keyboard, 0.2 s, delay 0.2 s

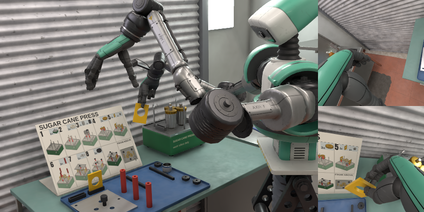R -91 444 1657, -21 95 -21, -26 16 95, 3, tips 15 37 124, 24 55 126, 7 55 126, -10 43 55, -22 42 51. L -130 213 1020, 0 100 0, 100 0 -8, 96, tips 15 12 123, 21 -106 124, 4 -106 125, -13 -107 122, -28 -104 102. Base. Camera 739, -1 26 96, 100 4 0

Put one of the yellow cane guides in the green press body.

R> d27 r8 w37 k3 e6 x3
